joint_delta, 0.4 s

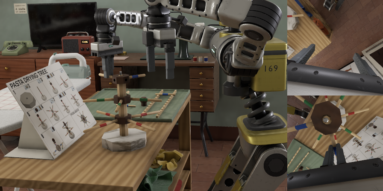R joints 107 17 -91 76 -75 98 -72, 488 -51 1052, 0 0 -100, 74 67 0, 9. L joints 6 117 22 115 -53 101 -122, 300 345 1135, 0 0 -100, -42 91 0, 110. Torso joints 379. Base. Camera 301 1658 1391, 4 -97 -24, -100 -3 -4

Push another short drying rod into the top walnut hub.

R501494502512503498518491 B500500500
